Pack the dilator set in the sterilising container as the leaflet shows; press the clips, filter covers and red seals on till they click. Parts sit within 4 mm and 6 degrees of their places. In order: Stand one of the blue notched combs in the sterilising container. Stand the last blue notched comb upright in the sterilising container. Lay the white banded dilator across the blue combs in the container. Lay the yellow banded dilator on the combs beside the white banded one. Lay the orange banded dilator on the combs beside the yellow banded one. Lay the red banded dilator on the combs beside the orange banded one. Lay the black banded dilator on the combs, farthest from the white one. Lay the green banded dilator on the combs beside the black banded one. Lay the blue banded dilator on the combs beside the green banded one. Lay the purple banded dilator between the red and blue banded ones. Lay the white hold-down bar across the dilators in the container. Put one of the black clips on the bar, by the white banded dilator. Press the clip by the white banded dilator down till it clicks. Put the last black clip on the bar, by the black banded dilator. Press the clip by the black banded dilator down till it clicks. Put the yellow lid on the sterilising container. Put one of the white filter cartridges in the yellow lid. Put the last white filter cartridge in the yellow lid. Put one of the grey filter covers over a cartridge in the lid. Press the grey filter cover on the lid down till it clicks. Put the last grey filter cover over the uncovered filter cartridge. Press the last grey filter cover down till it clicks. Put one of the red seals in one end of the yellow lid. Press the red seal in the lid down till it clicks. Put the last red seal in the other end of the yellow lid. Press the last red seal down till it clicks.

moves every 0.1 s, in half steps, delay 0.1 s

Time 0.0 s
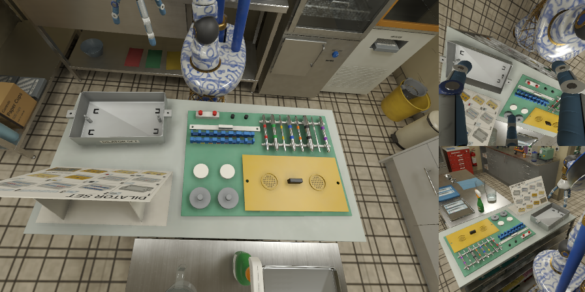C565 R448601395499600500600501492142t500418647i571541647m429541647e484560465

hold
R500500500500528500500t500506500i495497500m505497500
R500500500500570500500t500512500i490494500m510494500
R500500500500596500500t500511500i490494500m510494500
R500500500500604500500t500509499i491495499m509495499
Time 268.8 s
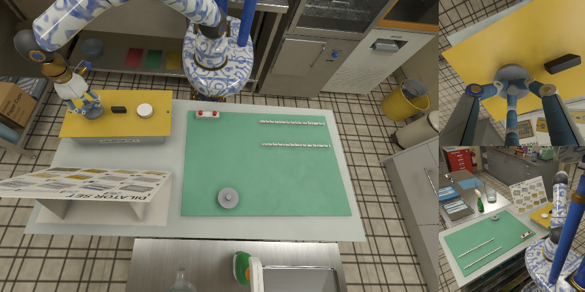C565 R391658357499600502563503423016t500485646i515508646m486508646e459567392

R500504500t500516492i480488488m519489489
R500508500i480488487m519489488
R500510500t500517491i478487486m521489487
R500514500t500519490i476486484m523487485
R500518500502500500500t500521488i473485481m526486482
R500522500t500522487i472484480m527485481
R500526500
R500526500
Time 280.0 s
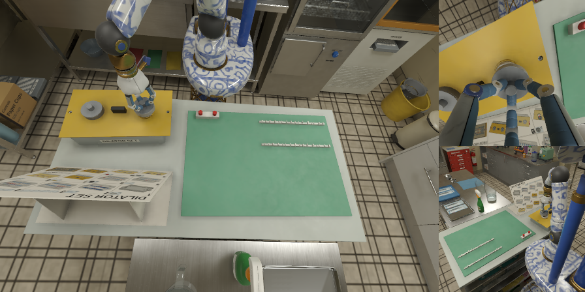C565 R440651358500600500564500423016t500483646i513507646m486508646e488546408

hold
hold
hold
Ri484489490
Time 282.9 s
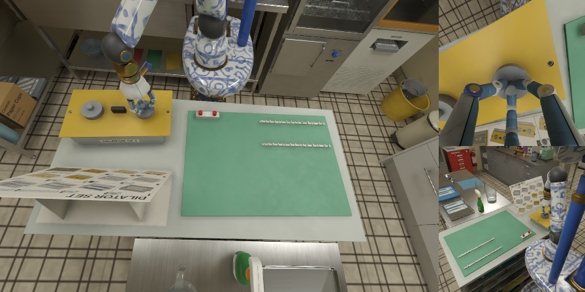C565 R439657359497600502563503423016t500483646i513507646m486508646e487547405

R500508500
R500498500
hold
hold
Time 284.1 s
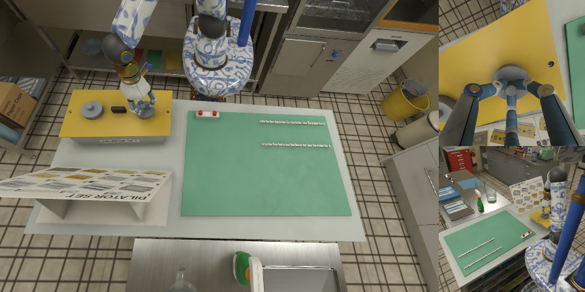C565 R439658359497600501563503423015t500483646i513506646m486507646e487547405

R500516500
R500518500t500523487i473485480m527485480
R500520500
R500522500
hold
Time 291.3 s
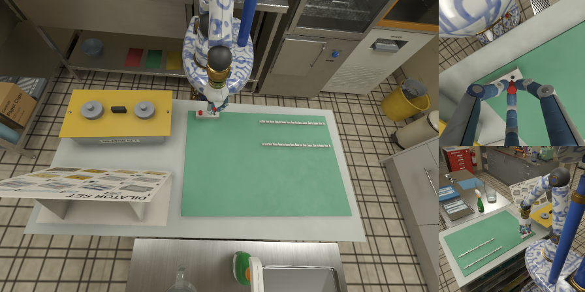C565 R506665367500600499552500415013t500486646i512507647m487507646e503541421

R423446488502502500500t500511495i486491492m514493493
R408466486
R402484485502502502500
R400496485502502502500
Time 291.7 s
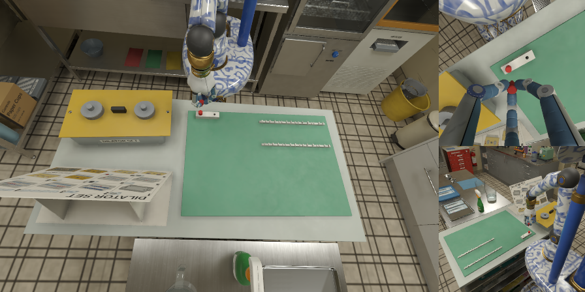C565 R490653365501600500551500414012t500486646i512507647m487508646e500540428

R400504485502502502500
R404508485
R414512487500502502500
R442522492
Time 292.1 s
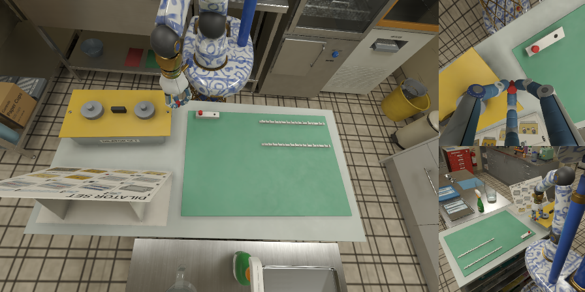C565 R469653362501600502550501413012t500486646i512507647m487508646e496541420

R469528497
R487518498t500509496i488492494m511494494
Rt500507497i490493495m509495495
hold
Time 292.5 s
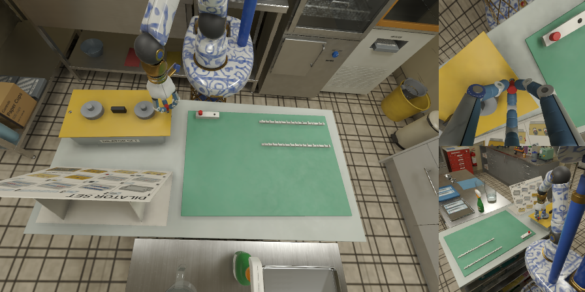C565 R460657361500600502549502413012t500486646i512507647m487508646e494543413

hold
Ri490494494
hold
hold
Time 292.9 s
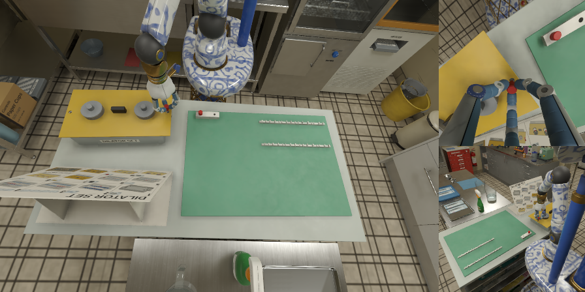C565 R460657361500600502549502413013t500486647i512507647m487508646e494543413

R500502500
R500504498
R500506498
R500508500
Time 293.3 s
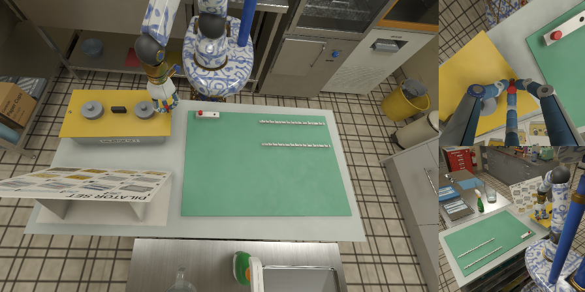C565 R460658361500600502549502413013t500486647i512507647m487508646e494543413

R500510500
R500510500
R500510500
R500508500
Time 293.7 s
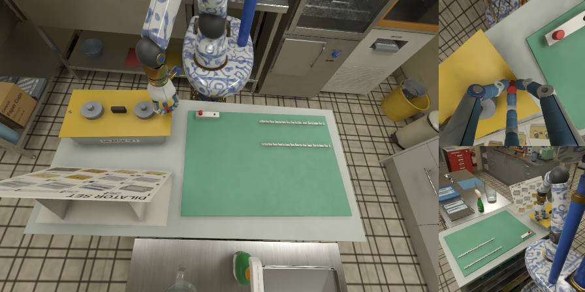C565 R460660361500600502549502413013t500486647i512507647m487508646e493544411

R500508500
R500510500
R500510500
R498508500
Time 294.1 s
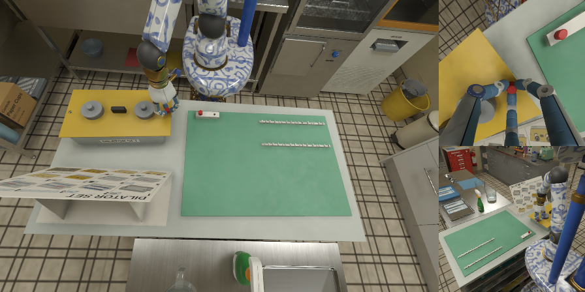C565 R460662361500600502549502413013t500486647i512507646m487507646e493544410

R500500500t500509495i489493494m511494494
R500498500
hold
hold
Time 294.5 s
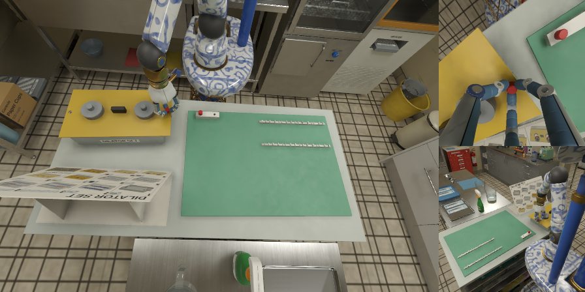C565 R460662361500600502549502413013t500486646i512507646m487507646e493544410

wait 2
Rt500506497i492495496m507496496
Rt500501499i498499499m502499499
Rt500499500i501500500m499500500
Rt500499500i501501500m499501500
Rt500498500i502501500m499501500
Rt500498500i502501500m498501500
Rt500498500m498501500
Ri502501500m499501500
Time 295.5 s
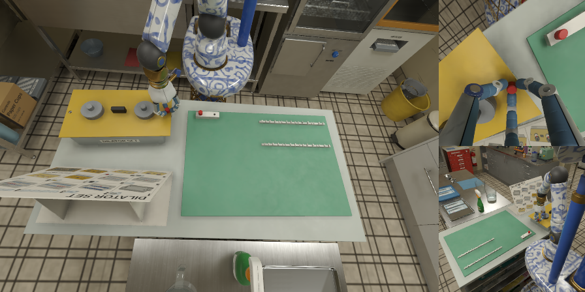C565 R460662361500600502549502413019t500483646i515509647m484509646e493544410

R500496500t500499500
R500488500t500499500
R500480500t500504500i496498500m503499500
R500480500m503498500
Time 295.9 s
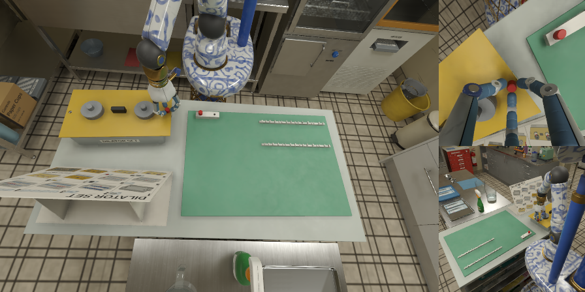C565 R460661361500600502549502413021t500481646i516509647m484509646e493544411

R498484498t500505500i495497500m503498500
Rt500505500i495497500m504498500
Rt500505500i495497500m504498500
R502504500t500505500i495497500m504498500
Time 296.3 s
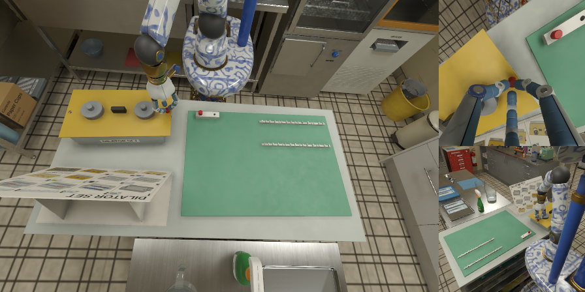C565 R460658361500600502549502413009t500488647i510506647m488507646e494543413

R502508500t500505500i495497499m504498500
R500512500t500505500i495497499m504498500
R498512500t500504500i499499499m504497500
R498516498t500503498i495497497m504497498
